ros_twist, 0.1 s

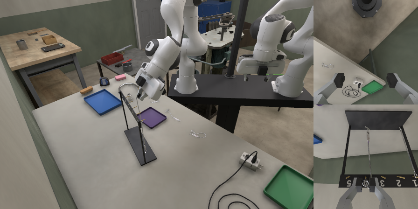R 620 -560 244, 38 -54 -75, 82 58 0, 13. L 420 -15 235, 0 0 -100, 0 100 0, 80. Camera 1285 -354 696, -79 -16 -59, -15 99 -6

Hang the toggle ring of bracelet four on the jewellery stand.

right_twist: {linear: {x: 0.027, y: -0.038, z: -0.020}, angular: {x: 0.00, y: 0.00, z: -0.05}}
right_gripper: {position: 0.009}
left_twist: {linear: {x: 0.000, y: 0.000, z: 0.000}, angular: {x: 0.00, y: 0.00, z: 0.00}}
left_gripper: {position: 0.080}
